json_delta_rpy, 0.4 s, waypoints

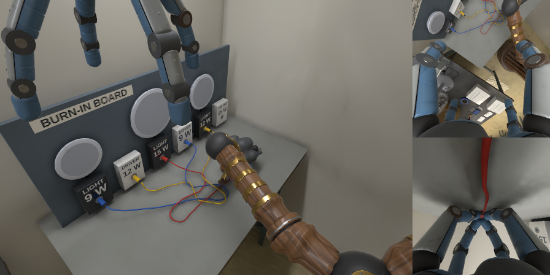R 706 -185 21, 10 -74 -67, 77 -37 52, 5, tips 0 -15 176, 15 5 176, 1 10 173, -9 -2 173. L 618 280 501, 0 0 -100, 0 -100 0, 195, tips 0 110 179, 110 0 179, 0 -110 179, -110 0 179. Camera 347 397 616, 57 -55 -60, -68 -73 2

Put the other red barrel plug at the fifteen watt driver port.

{"right": {"position": {"x": 1.4, "y": 0.4, "z": 3.1}, "rotation": {"roll": 0.2, "pitch": 0.0, "yaw": 0.0}, "grip": 0.00, "thumb": {"thumb_x": 0.0, "thumb_y": 7.7, "thumb_z": -4.5}, "index": {"index_x": -17.0, "index_y": -5.8, "index_z": -10.0}, "middle": {"middle_x": -1.0, "middle_y": -9.4, "middle_z": -5.7}, "ring": {"ring_x": 9.4, "ring_y": 1.9, "ring_z": -5.7}}, "left": {"position": {"x": 0.3, "y": 0.1, "z": -0.2}}}
